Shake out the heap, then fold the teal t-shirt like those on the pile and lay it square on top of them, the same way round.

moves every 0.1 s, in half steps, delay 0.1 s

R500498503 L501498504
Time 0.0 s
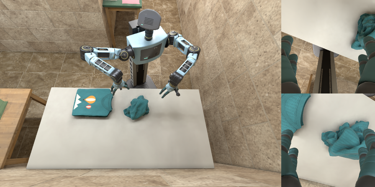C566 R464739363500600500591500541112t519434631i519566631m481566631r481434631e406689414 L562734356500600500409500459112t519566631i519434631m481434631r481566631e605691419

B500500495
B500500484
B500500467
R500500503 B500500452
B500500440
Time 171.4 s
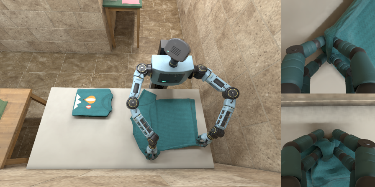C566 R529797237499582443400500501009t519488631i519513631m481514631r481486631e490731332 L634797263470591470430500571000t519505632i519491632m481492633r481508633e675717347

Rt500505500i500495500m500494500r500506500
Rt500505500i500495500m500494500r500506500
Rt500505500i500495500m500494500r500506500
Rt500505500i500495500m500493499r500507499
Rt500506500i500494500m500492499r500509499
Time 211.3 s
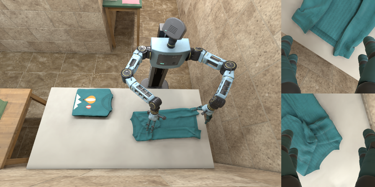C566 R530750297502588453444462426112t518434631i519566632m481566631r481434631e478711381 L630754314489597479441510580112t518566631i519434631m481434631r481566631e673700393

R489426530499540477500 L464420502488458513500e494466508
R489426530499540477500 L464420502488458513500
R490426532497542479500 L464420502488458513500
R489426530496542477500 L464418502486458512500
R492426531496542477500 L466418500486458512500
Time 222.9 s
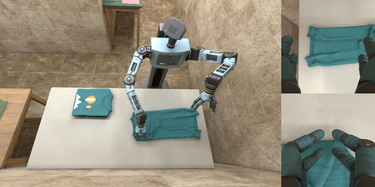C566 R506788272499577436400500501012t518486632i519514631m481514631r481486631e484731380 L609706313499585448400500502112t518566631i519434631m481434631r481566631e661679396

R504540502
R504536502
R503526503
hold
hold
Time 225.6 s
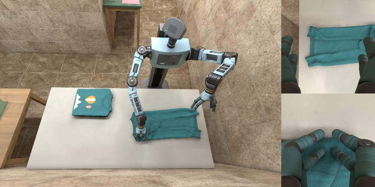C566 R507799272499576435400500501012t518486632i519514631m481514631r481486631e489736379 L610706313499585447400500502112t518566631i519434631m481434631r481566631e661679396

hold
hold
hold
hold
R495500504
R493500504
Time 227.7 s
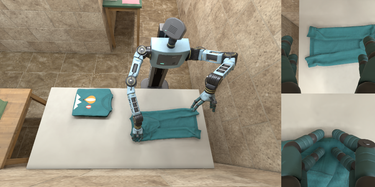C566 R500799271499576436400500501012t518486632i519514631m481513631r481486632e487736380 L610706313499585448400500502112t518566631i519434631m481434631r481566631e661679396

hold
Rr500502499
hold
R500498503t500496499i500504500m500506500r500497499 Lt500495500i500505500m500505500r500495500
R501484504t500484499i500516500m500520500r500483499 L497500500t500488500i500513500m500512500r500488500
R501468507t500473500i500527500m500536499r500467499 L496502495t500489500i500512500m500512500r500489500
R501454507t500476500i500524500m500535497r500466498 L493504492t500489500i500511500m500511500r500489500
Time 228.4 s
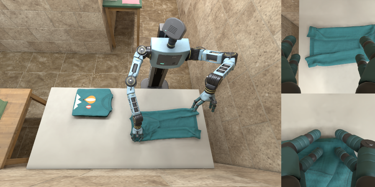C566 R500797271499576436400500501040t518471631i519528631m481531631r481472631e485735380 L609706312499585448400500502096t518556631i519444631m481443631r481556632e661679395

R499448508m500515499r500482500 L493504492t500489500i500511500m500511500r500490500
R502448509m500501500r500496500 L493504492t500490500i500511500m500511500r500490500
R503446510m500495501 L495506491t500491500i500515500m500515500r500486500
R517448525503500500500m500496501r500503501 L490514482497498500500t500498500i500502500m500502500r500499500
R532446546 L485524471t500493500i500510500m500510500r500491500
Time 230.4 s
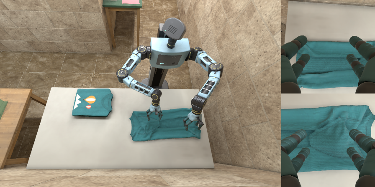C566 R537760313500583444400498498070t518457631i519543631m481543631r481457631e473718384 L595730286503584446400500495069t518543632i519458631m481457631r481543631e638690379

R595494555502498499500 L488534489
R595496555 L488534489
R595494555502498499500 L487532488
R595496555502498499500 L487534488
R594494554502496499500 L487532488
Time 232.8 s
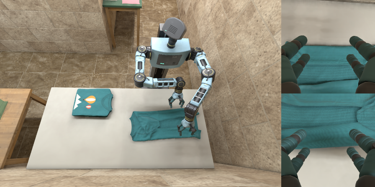C566 R582758337503584446400500495070t518457631i519543631m481543631r481457631e508716374 L590746279504584446400501495069t518543632i519458631m481457631r481543631e633699374

B497547501
B497555501
B497560501
B497560500
B497557500
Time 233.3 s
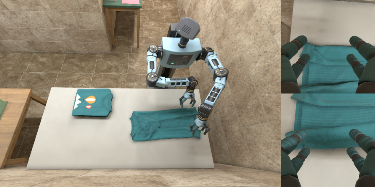C566 R611758338503584446400500495070t518457631i519543631m481543631r481457631e537716375 L620746280503584446400500494069t518543632i519458631m481457631r481543631e662699376

B497552500
B497544501
B498533501
B499520500
hold
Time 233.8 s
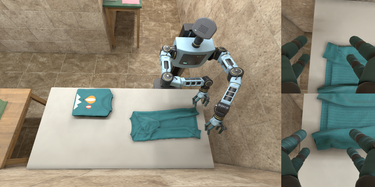C566 R636758339502584446400499494070t518457631i519543631m481543631r481457631e558716376 L644746282503584446400500494069t518543632i519458631m481457631r481543631e683699377

hold
hold
hold
hold
hold
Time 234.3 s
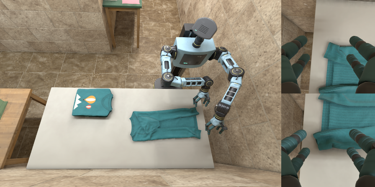C566 R635758339503584446400500495070t518457631i519543631m481543631r481457631e558716376 L643746281503584446400500494069t518543632i519458631m481457631r481543631e683699377

hold
hold
R504518502497500500500t500503500i500498500m500497500r500502500 L499526498497500500500t500499500i500502500m500501500r500497501
R513536502t500512500i500488500m500488500r500512500 L500554494494500500500t500489500i500511500m500511500r500488501
R520554502494500500500t500512500m500488500 L503576492492500499500r500488500
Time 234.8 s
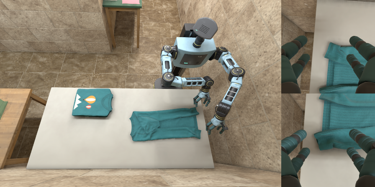C566 R636760339503584445400500495067t518459631i519542631m481542631r481458631e559717376 L643747281503583445400500494068t518542632i519458631m481458632r481542631e683701376

R521558500t500512500i500488500m500488500r500511500 L503584492489500499500t500489500i500511500m500511500r500489500
R520558502494500500500t500504499i500494499m500493499r500506499 L501584492489500499500t500496499i500504499m500504499r500497499
R521558503494500500500t500519494i500472491m500472491r500529491 L501584492489500499500t500487497i500519496m500519496r500481496
R521558503t500504500i500495500m500495500r500505500 L501582492490500501500t500495500i500505500m500505500r500495500
R521558503494500500500t500515497i500478493m500478493r500522493 L501582492489502499500t500495500i500507499m500507499r500493499
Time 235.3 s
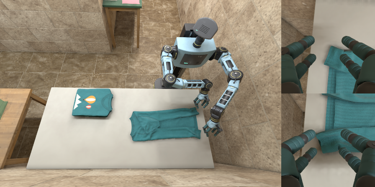C566 R640772339502582442400499495022t518480628i519518628m481518628r481482628e563723376 L644765278504579439400500494032t518525630i519476630m481476630r481523630e684708375

R520558502495500497500t500494503i500509503m500509503r500491503 L501584492489502499500t500501501i500497501m500497501r500503501
R520558502493500498500 L502584490489500499500
R520558502 L502584490490500501500
R520556502494498500500 L501580492490500501500
R515548503 L502566496
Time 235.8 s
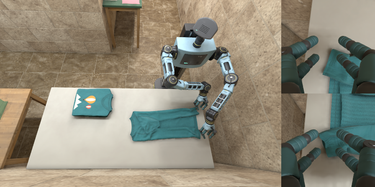C566 R645784339503580439400500495032t518475631i519524631m481524630r481476631e568728377 L644782275504575434400500494033t518524631i519476631m481475631r481524631e681718374

R507540502 L500548500
R501532502 L500534503
R498530504 L498530504
R497530503 L501528504499500498500
R498530501 L500528503
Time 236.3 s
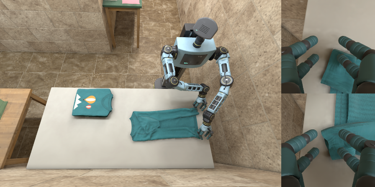C566 R646792339503579438400500494034t518475631i519525631m481525631r481475631e570732378 L645792275504573432400500494033t518525631i519475631m481475631r481525631e678724375

R498528501 L500528503
R500526503 L498528504
R500520503 L500518506
R500510503
hold
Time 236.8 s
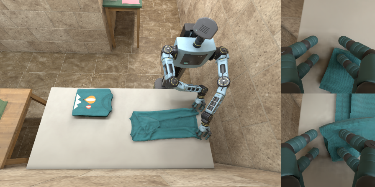C566 R646798338503579438400500494034t518475631i519525631m481525631r481475631e571734378 L645798275504573432400500494033t518525631i519475631m481475631r481525631e676728375

hold
L500498503
R498502501 L500502503
R498504501500502500500 L500504503
L501504504
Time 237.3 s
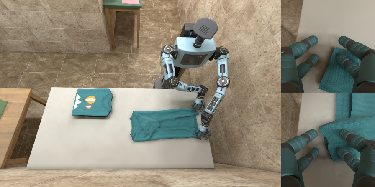C566 R646798338503579438400500494034t518475631i519525631m481525631r481475631e571735378 L644798275504573432400500495033t518525631i519475631m481475631r481525631e675729375

R500498503
R500498503
Rm500500501 L501498504
R501500502 L504498505
R504500502 L508498503
R510500502 L512500505
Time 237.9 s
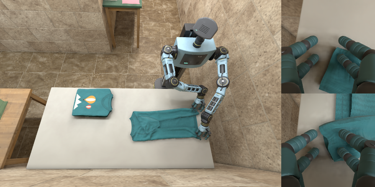C566 R646798339503579438400500495034t518475631i519525631m481525631r481475631e571735379 L645799275504573432400500494033t518525631i519475631m481475631r481525631e676729375

R510500502 L515500505
R510500502m500500499 L515498505
R510500502 L517498504
R510500502m500499499 L517498504
R511500504 L515500505
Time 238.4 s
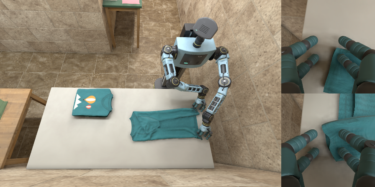C566 R648799339503579439400500495034t518475631i519525631m481526631r481475631e573735379 L648799275504573432400500495033t518525631i519475631m481475631r481526631e679728375

R510500502 L515500505
R510500502m500499500 L515500505
R510500502 L514498504
R511500504 L514500504
R510500502 L517500504
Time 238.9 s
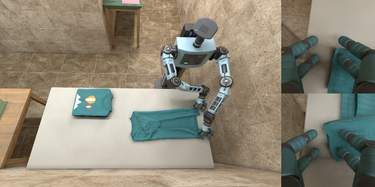C566 R651799339503579439400500495034t518475631i519525631m481526631r481475631e576735379 L651799275504573432400500494033t518525631i519475631m481475631r481526631e682727375

R510500502m500498500 L517500504
R510500502 L517498504r500498500
R511500501 L515498503
R508500501 L511500504
hold
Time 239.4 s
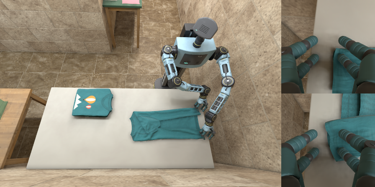C566 R653799339503579439400500495034t518475631i519525631m481525631r481475631e578735380 L654799275504573432400500494033t518525631i519475631m481475631r481526631e684726375

R501500502 Lr500497500
hold
hold
R498484501500498497500 L500486503
R497472503 L500474503
R486470499 L487472500
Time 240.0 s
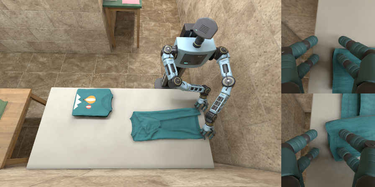C566 R653797339504579439400501494034t518475631i519525631m481525631r481475631e577735380 L655797275504573432400500494033t518525631i519475631m481475631r481524631e685725375

R472478498m500500501 L473480502r500500501
R459488493m500501500 L462488501r500501500
R457494492 L459494501
R468504496 L470502502
R483514499 L483510502r500501500
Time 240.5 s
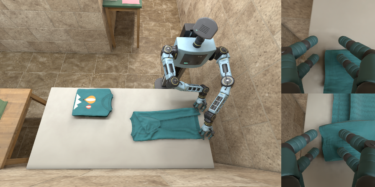C566 R646795338505579439400501494034t518475631i519525631m481525631r481475631e570733378 L648795275504573432400500494033t518525631i519475631m481475631r481524631e681725375

R493520501 L495516504
R498522501 L498516504
hold
hold
L500500503
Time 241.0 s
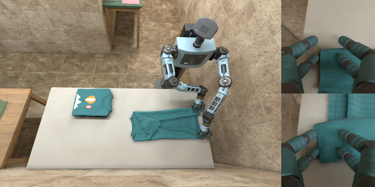C566 R646798337504579439400501494034t518475631i519525631m481525631r481475631e570734378 L648798275504573432400500495033t518525631i519475631m481475631r481525631e679727375

R500500503
hold
hold
R498500501 L500500506
R498504501 L500502506
L501504504
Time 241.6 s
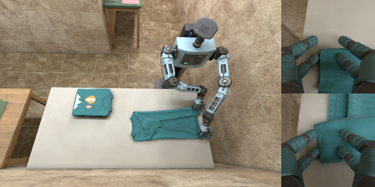C566 R646798338504579439400501494034t518475631i519525631m481525631r481475631e570735378 L648798275504573432400500495033t518525631i519475631m481475631r481525631e678728375

hold
L500500503
hold
hold
Rm500500501
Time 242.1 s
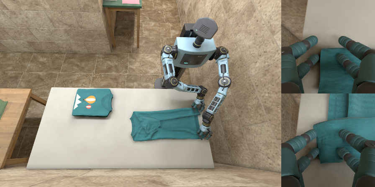C566 R646799338504579439400501494034t518475631i519525631m481525631r481475631e570735378 L648799275504573432400500494033t518525631i519475631m481475631r481525631e678728375

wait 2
R498502501t500505500i500496500m500494500r500505500 Lt500495500i500504500m500505500r500495500
L498500504
R496502501t500506500i500496500m500494500r500505500 L497500503t500495500i500504500r500494500
Rt500506500i500496500m500494500r500505500 L495500504t500495500i500504500m500505500r500494500
R496500501t500506500i500496500m500494500r500505500 Lt500495500i500504500m500505500r500494499
R496500501t500506500i500496501m500494500r500505500 L497500503t500495500i500504500m500505500r500494499
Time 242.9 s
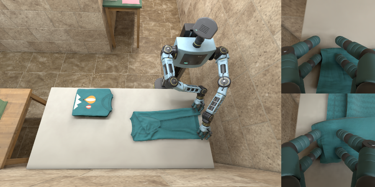C566 R645799338504579439400501494021t518483631i519520631m481520632r481481631e570735378 L647799275504573432400500494021t518517631i519480631m481481631r481520632e678728375

R494502500t500506500i500496500m500493499r500505500 L497500503t500495500i500504500m500505500r500494499
R494502500t500506500i500495500m500493499r500505500 L497500503t500495500i500504500m500505500r500495500
R494502500t500506500i500495500m500493499r500506500 L497500503t500495500i500504500m500505500r500495500
R496500501t500506500i500495500r500506500 L497500503t500495500i500504500m500505500r500495500
R496500501t500506499i500495500m500494499r500507499 L494500502t500495500i500504500m500505500r500494500
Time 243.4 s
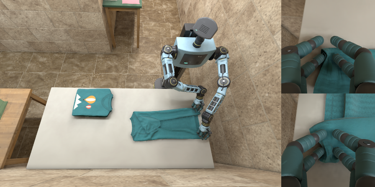C566 R644799338504579439400501494005t518492631i519514631m481515632r481486632e569735378 L646799275504573432400500494007t518510631i519486631m481487631r481515632e677729375

R494502500t500506500i500495500m500494500r500508499 Lt500495500i500504500m500506499r500494499
R494502500t500505500i500495500m500494500r500507499 L494500502t500495500i500504500m500506499r500493499
R496502501i500494500m500494499r500507499 Lt500495500i500504500m500507499r500493499
Ri500493499m500498499r500503499 L497502503t500496500i500505500m500507499
Ri500492499m500498499 Lm500507499r500494500
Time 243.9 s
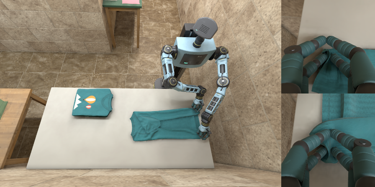C566 R644799338504579439400501494000t518497632i519510633m481512632r481490632e568734378 L645799275504573432400500494000t518503632i519490631m481490632r481510632e675729375

Ri500491499 Li500507499m500503498r500493499
Ri500494498m500497499r500504499 Li500507499m500503498r500498499
Rt500519488i500472482m500473485r500528484 Li500508499
Rt500533475i500455459m500456464r500545462 Li500509499
Rt500540462i500449438m500450444r500549442 Lt500487493i500519490m500519491r500482491
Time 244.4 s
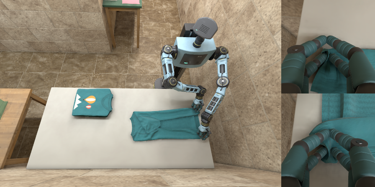C566 R643799338504579439400501494000t518498632i519508633m481510631r481493631e568734378 L645799275504573432400500494000t518504633i519492633m481489632r481509632e675729375

Rt500538464i500450439 Lt500473482i500538471m500538474r500463474
Rr500548443 Lt500462467i500548446m500549451r500452451
Lt500461463i500550439m500550443r500451443
Rt500537466 Lm500550442r500451443
Lt501462465
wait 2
R496490501 L495490504
R492482499 L493480504
R489472499498500501500 L490472503
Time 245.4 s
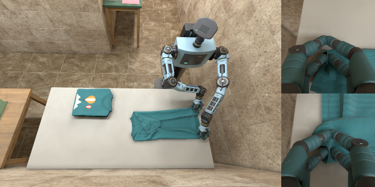C566 R643798338504579439400501494000t518500630i519508633m481510631r481493631e567734378 L645798275504573432400500494000t519501630i519493633m481492632r481507631e676729375

R487470500 L488468505
R487468503 L487466506
R486466502 L487466506
R480460498503500495500 L483460504498500501500
R476454497508498491500 L480452504496500501500
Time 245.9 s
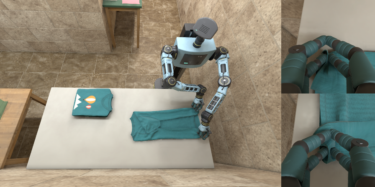C566 R641792337504579438400500494000t518500630i519508633m481510631r481493631e563731377 L642792275504573432400500495000t519501630i519493633m481491632r481507631e676724375

R473450497510496487500 L477448504493500501500
R473448497510494484500 L475444505492502499500
R473448497510494484500m500451445 L475446505492500499500
R472446495510494484500 L475446505492500499500
R472446495510494484500 L475446505
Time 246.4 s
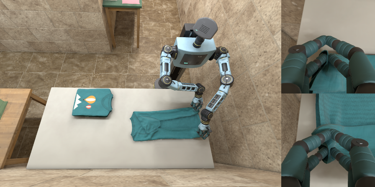C566 R635782336514582444401511491000t518500630i519508633m481510631r481493631e552726377 L638782275504570428400500495000t519501630i519493633m481491632r481507631e677718374

R470448496510494484500 L475446505493500501500
R470450496511494482500 L474448507493502501500
R469454495511494482500 L474452507493502501500
R471456494511494482500 L474454507494502502500
R471458494513494484500 L474456504493502504500
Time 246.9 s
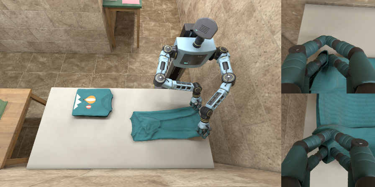C566 R630772335526583451404524488000t518500630i519508633m481509631r481493631e540724380 L632772275503566425400499495000t519501630i519493633m481492632r481507631e677712374

R469458495513494484500 L474456504493502504500
R470458496513492484500 L474456504493502504500
R470458496511492482500 L474456504493502504500
R472460495511494482500 L474454504
R471460494513494484500 L474456507495502504500
